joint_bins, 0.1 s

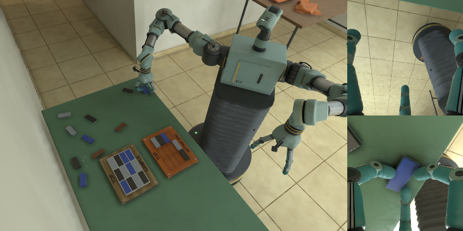R joints 77 124 -100 125 -119 81 30, 126 -557 802, 0 1 -100, -64 77 0, 33, tips 0 -26 133, 20 12 132, -20 13 131. L joints 117 24 -98 79 -108 121 -77, 533 129 1077, 0 0 -100, 0 -100 0, 142, tips 0 82 147, 71 -41 147, -71 -41 147. Torso joints 285. Base. Camera 1123 -160 1830, -64 -13 -76, -29 95 8

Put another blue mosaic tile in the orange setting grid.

128 128 128 128 128 128 128 30 128 128 128 128 128 128 128 128 128 128 128 128 128 128 128 128 255 128 128 128 128 128 128 128 128 128 128 128 128 128
